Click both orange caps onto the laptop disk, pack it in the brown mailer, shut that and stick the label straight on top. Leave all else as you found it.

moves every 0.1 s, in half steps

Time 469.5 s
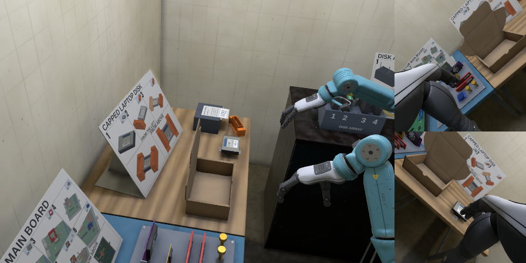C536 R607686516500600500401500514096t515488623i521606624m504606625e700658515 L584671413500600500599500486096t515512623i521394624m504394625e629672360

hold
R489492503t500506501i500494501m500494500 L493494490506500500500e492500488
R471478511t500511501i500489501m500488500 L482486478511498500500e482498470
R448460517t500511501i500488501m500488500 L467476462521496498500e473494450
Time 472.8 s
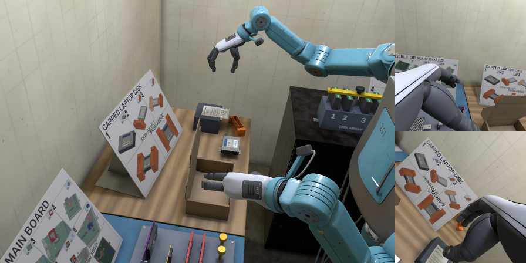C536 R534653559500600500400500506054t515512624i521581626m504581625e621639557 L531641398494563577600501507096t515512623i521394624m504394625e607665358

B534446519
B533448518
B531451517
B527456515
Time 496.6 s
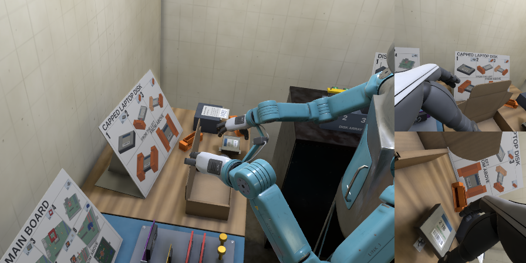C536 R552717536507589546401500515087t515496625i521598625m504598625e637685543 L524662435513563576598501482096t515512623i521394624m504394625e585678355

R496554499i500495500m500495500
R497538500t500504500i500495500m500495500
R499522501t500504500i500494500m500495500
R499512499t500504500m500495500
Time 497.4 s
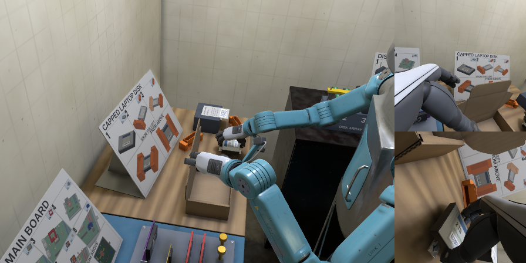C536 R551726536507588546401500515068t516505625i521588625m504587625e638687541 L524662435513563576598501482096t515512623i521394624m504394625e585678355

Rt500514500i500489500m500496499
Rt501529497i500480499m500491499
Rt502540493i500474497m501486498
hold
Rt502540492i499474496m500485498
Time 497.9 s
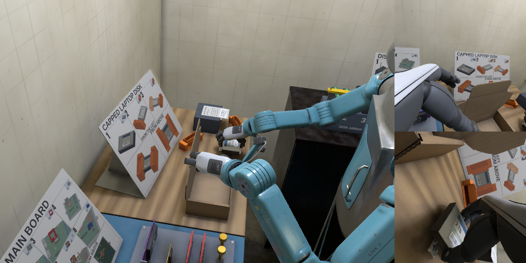C536 R551726536507589546401500515064t516507625i522585625m504586625e638687541 L524662435513563576598501482096t515512623i521394624m504394625e585678355

hold
R500498500
R499484501
R499466504497504500500
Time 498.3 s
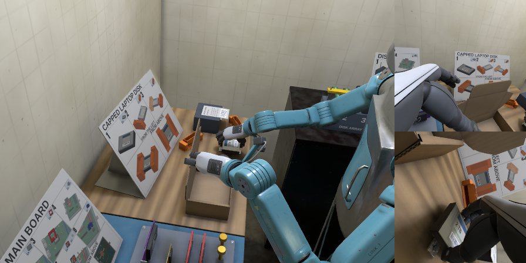C536 R551725536507589546401500514063t516507625i521585625m504586626e638687541 L524662435513563576598501482096t515512623i521394624m504394625e585678355

R501448517489514503500
R504436531480522504500
R504434537476526505500e492480523
R504440537476526508500
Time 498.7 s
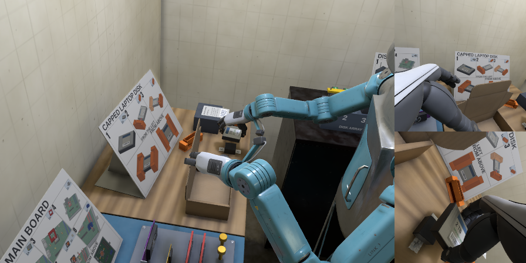C536 R552713541510594534404500528063t516507625i521585625m504586626e637684544 L524662435513563576598501482096t515512623i521394624m504394625e585678355

R506454538476526508500
R506466541476528508500
R504480542476528511500
R506490544478528512500
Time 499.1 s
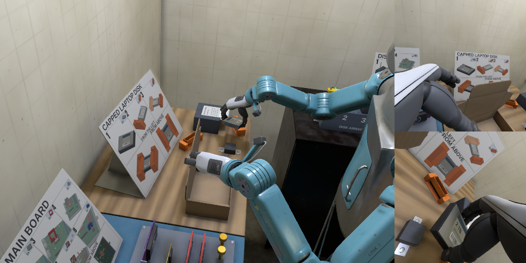C536 R553705548508599514411500547063t516507625i521585625m504586626e638682547 L524662435513563576598501482096t515512623i521394624m504394625e585678355

R509496544479526514500
R509498544481526515500
R509500544481528515500
R507500542481528515500
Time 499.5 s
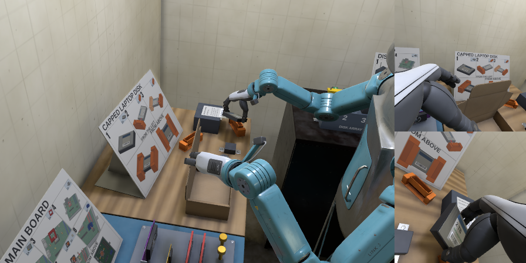C536 R554705556500600500421500561063t515507625i521585625m504586626e642684548 L524662435513563576598501482096t515512623i521394624m504394625e585678355

R509500541481526518500
R510500539482526519500
R510500536485526519500
R508500532485528519500
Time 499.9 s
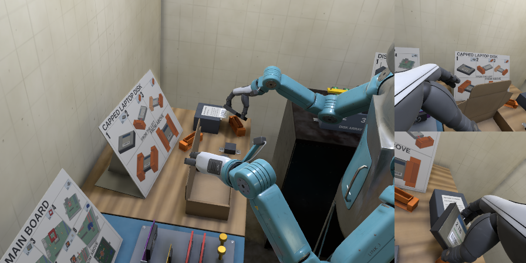C536 R556705565484598487436500577063t515507625i521585625m504586626e647686548 L524662435513563576598501482096t515512623i521394624m504394625e585678355

R507500528485528522500
R508502524487526523500
R508504521488526522500
R508506515490526523500
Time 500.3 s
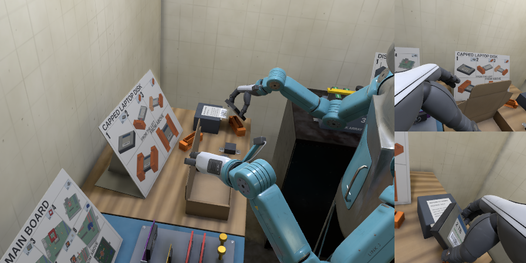C536 R557706570465592482453500588063t515507625i521585625m504586626e652690545 L524662435513563576598501482096t515512623i521394624m504394625e585678355

R505506510498520526500
R504504504507514528500
R506502500511508524500
R504500498510504515500e528512485
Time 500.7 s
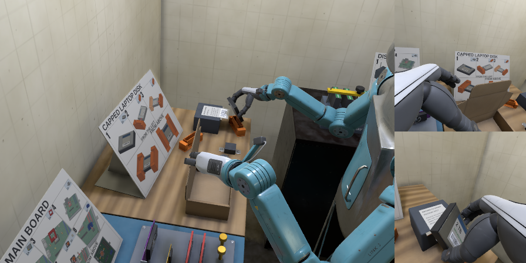C536 R557707572449585487464492593063t515507625i521585625m504586626e658695539 L524662435513563576598501482096t515512623i521394624m504394625e585678355

R501500499507502507500
R500500500503500503500
hold
hold
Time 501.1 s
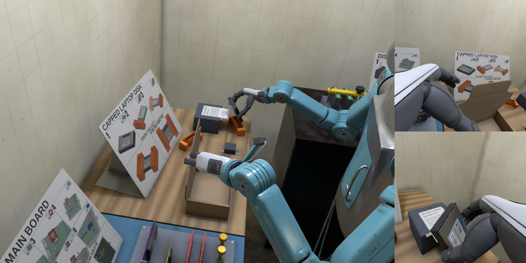C536 R557707572444582491465486593063t515507625i521585625m504586626e660696538 L524662435513563576598501482096t515512623i521394624m504394625e585678355

R500508500
R497518500497500500500
R500520500
R501514501
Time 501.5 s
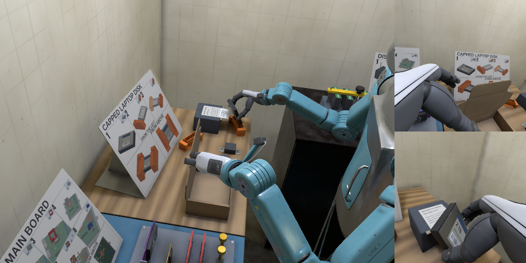C536 R557710572444582490465487593063t515507625i521585625m504586626e661696537 L524662435513563576598501482096t515512623i521394624m504394625e585678355

R501508501
R501506501
R499502499
R498500496
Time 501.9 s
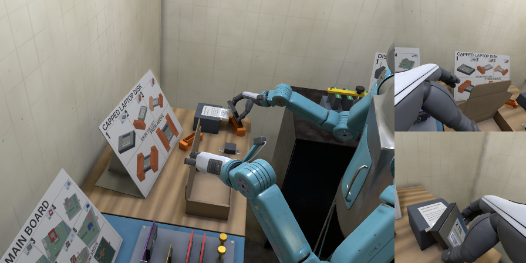C536 R557711572444582490465487593063t515507625i521585625m504586626e661697537 L524662435513563576598501482096t515512623i521394624m504394625e585678355

R500500494497502506500
R504502496495502512500
R511504502488502519500
R517504508481504526500
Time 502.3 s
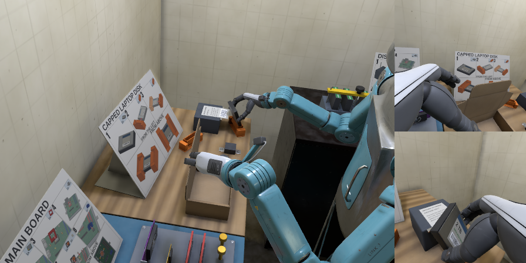C536 R557712572438577487467489594063t515507625i521585625m504586626e664698535 L524662435513563576598501482096t515512623i521394624m504394625e585678355

R519506512480504530500
R517510511479504532500
R517514511479502532500
R516516509481502529500
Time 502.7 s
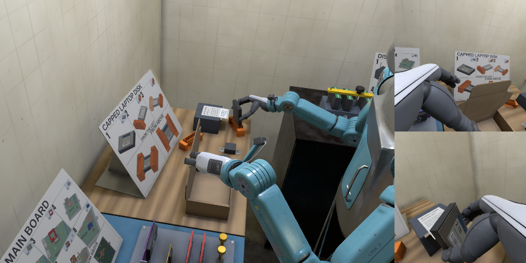C536 R560712573423561479471496596063t515507625i521585625m504586626e672699532 L524662435513563576598501482096t515512623i521394624m504394625e585678355

R510510507489502517500
hold
R500498500499500501500
hold
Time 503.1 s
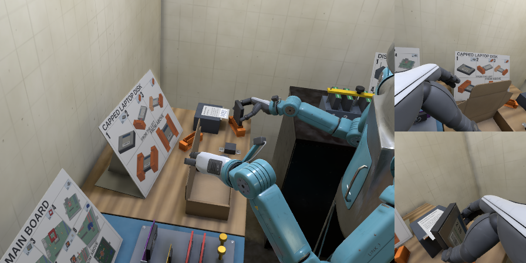C536 R562714574417550476472499596063t515507625i521585625m504586626e674699531 L524662435513563576598501482096t515512623i521394624m504394625e585678355

hold
R501506501497500503500
R504512501496500507500
R504514501497500506500
